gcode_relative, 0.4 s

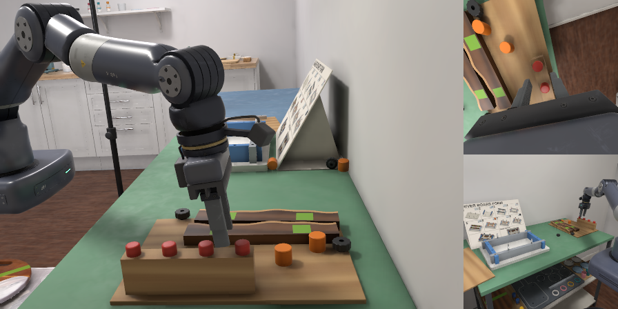R 649 -368 104, 12 0 -99, 2 -100 0, 41. Base. Camera 736 -913 379, -12 95 -28, 99 10 -7

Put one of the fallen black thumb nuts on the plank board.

G91 G1 X-10.8 Y58.8 Z14.5 A-0.2 B1.2 C1.8 S40.9
